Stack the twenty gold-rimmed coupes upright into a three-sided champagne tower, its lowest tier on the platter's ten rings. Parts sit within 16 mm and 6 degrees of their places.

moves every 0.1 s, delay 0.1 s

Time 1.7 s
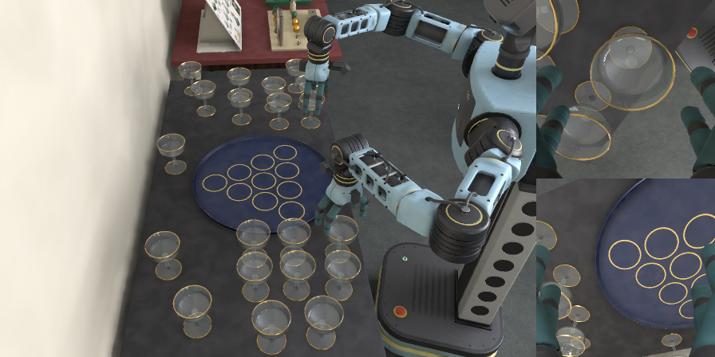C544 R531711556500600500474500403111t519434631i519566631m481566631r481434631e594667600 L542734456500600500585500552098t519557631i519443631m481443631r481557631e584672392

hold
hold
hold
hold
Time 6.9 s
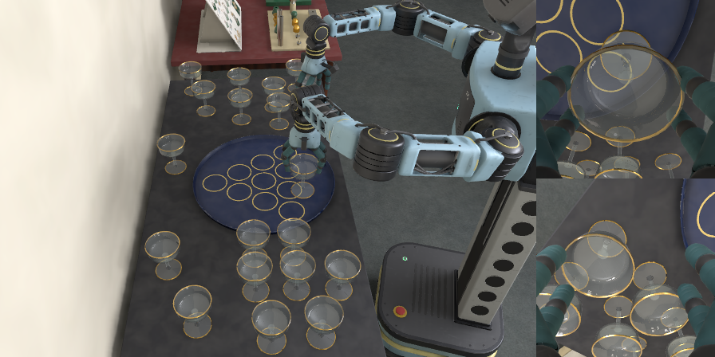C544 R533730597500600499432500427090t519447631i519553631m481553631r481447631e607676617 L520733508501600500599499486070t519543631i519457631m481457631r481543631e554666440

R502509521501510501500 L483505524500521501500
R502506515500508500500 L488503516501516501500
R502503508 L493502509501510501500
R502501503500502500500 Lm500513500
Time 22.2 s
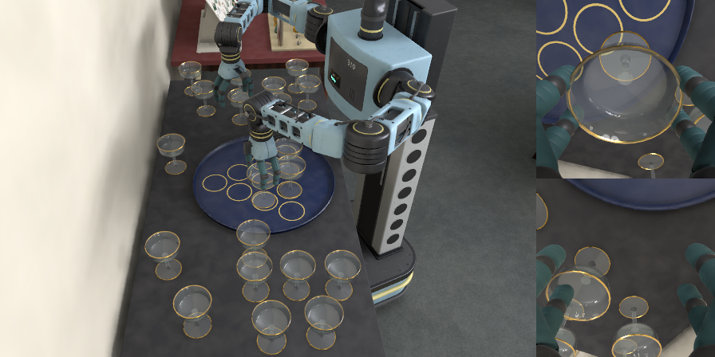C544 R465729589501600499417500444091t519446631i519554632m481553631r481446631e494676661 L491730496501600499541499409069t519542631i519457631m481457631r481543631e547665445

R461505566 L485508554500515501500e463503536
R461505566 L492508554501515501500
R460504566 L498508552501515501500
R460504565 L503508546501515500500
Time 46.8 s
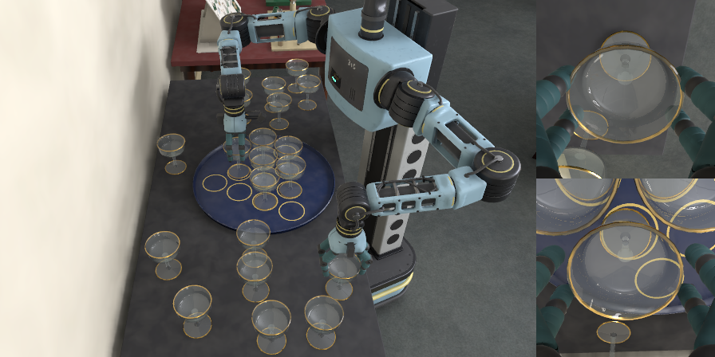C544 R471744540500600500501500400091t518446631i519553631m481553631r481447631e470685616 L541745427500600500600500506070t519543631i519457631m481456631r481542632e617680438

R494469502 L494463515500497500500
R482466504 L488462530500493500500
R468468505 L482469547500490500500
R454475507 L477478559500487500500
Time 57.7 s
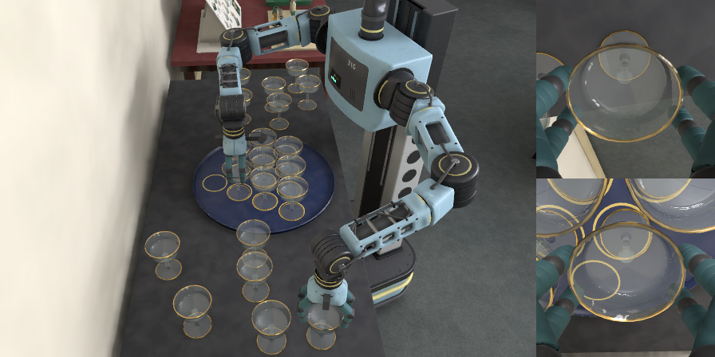C544 R472744515500600500504500400074t519456631i519546631m481545632r481455631e471686592 L527745394501600500599500486074t519545632i519454631m481454631r481545632e593676431

Lt500490500i500516500m500516500r500485500
Rt500497500i500501500 Li500514500
Rr500499500
R500498502m500500499 L500496501
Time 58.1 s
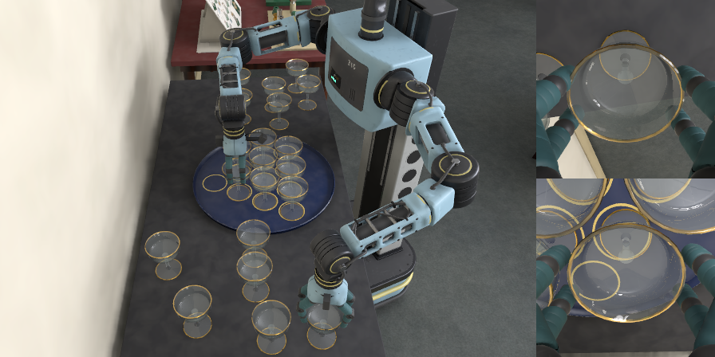C544 R472745515500600500504500400083t519450631i519550631m481549632r481451631e471686592 L528745394500600500599500486071t519544631i519457632m481456632r481543632e593676431

R500494502 L500490501
R500487502 L500479502
R501480501 L499467504500501500500
R500473506500501500500 L496457512500502500500
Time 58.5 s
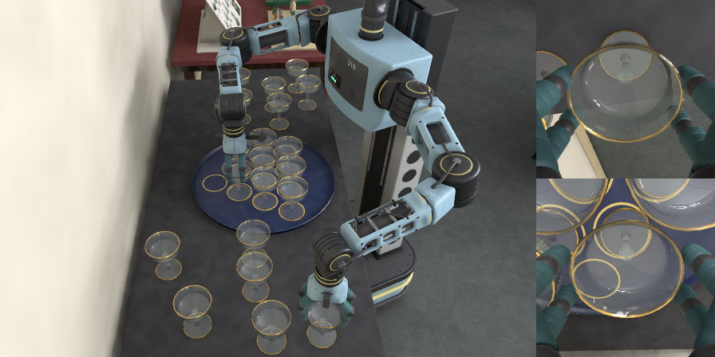C544 R472743515500600500504500400083t519450631i519550631m481549631r481451631e471686592 L527742394500600500599500486071t519544631i519457632m481456632r481543632e594676432

R499468513500503500500e497485508 L490449523500504500500
R496467525500507500500e495485520 L484446535500507500500
R494471538501511500500e494485533 L478446545500510500500
R492478548500515500500 L475451552500513500500e488488500
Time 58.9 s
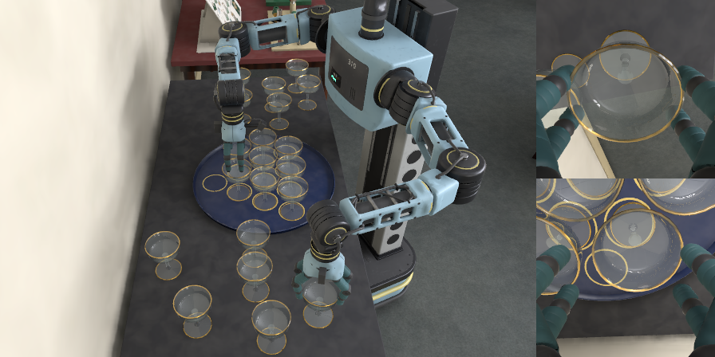C544 R471733519500600500500500400083t519450631i519550631m481549631r481451631e470682595 L524727401500600500598500481071t519544631i519457632m481456632r481543632e595673432

R491485554501517500500 L471456555500514500500
R491491557500519499500 L467462558500515500500
R491497559501519499500 L463469559500515500500
R491501559501520499500 L459477560500515500500
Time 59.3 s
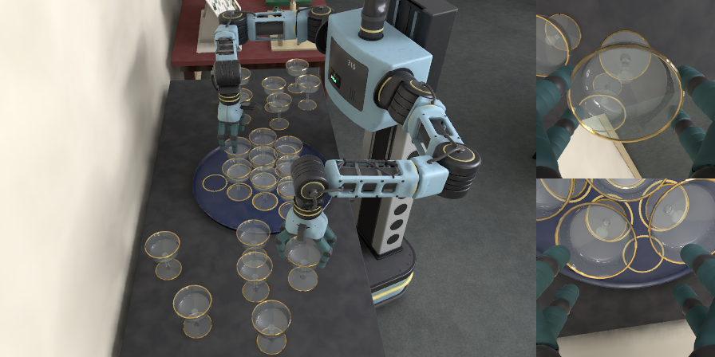C544 R468729534500600500482499402083t519450631i519550631m481549631r481451631e469679609 L515714417500600499594500467071t519544631i519457632m481456632r481543632e591670432

R491503560501520500500 L456484561501515500500
R491505560501520500500 L454491561501515500500e454485507
R491506559501520500500 L453496560501514500500
R491506559501519500500 L452499559500514501500
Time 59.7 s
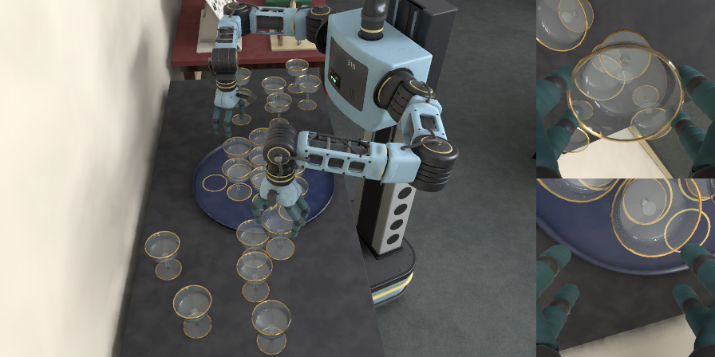C544 R466729550500600500464500407083t519450631i519550631m481549631r481451631e472680626 L503710433500600500589499454071t519544631i519457632m481456632r481543632e579666432

R491506559500519500500 L452501559500514501500
R492505558500519500500 L451501559500515501500
R492505556500519500500 L451501559501515501500e444493525
R493505551501519499500 L451501559501515501500e444493530
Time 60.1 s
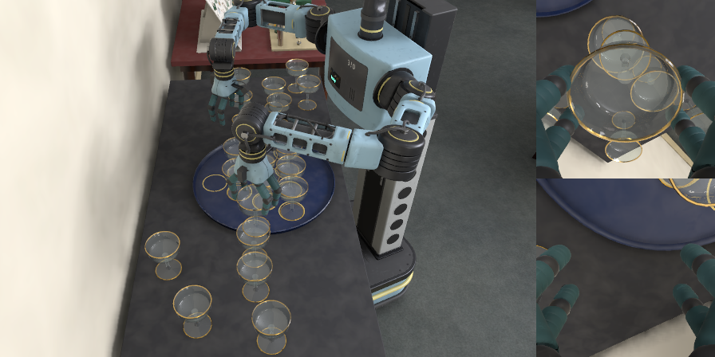C544 R462731570500600499444499417083t519450631i519550631m481549631r481451631e479681643 L486710453501600499580499440071t519544631i519457632m481456632r481543632e563662437

R494504544501519499500 L452500559501515501500e444494535
R495503535501516500500 L452500559500515501500e446496540
R496502526501513500500 L452499559500515501500
R498501517 L454499557500514501500
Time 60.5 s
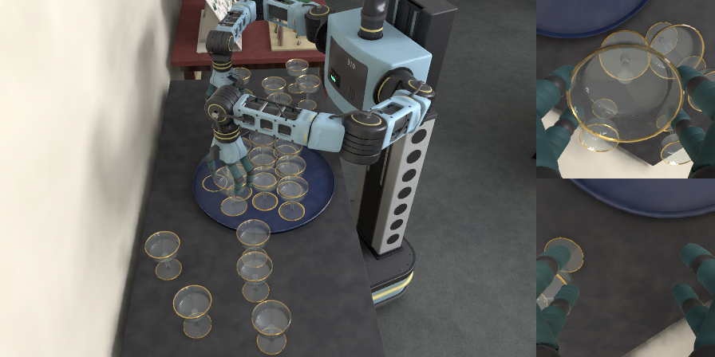C544 R460733583500600500429500429083t519450631i519550631m481549631r481451631e487680654 L471710471501600500569499428071t519544631i519457632m481456632r481543632e546660446

R500500509500505500500 L458499552500513501500
R501500504500502500500 L465500543500511501500
L474500533500508501500
L483500522
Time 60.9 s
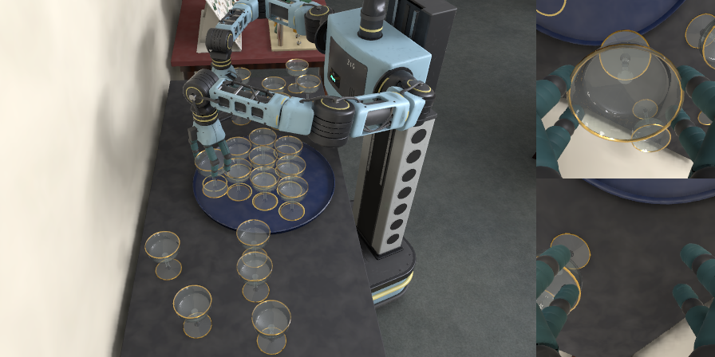C544 R459733587500600500425500434083t519450631i519550631m481549631r481451631e490679657 L459710485501600500560499420071t519544631i519457632m481456632r481543632e532661461

hold
hold
L500499501500501501500
R501499499
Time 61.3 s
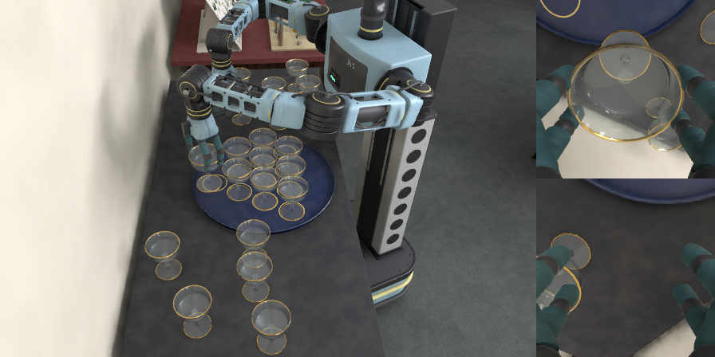C544 R459733587500600500425500434083t519450631i519550631m481549631r481451631e490679657 L455710490501600500556499417071t519544631i519457632m481456632r481543632e527662467

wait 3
L502499499
R502499498 L503499497
hold
hold
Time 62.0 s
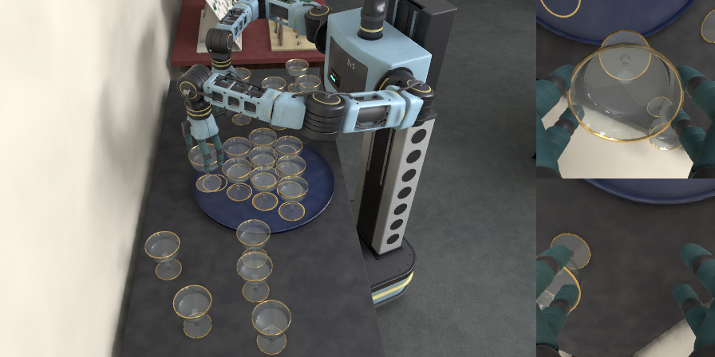C544 R459733587500600500425500434083t519450631i519550631m481549631r481451631e490679657 L454710490500600499556500417071t519544631i519457632m481456632r481543632e528662467

hold
hold
hold
B500503495
B499509483
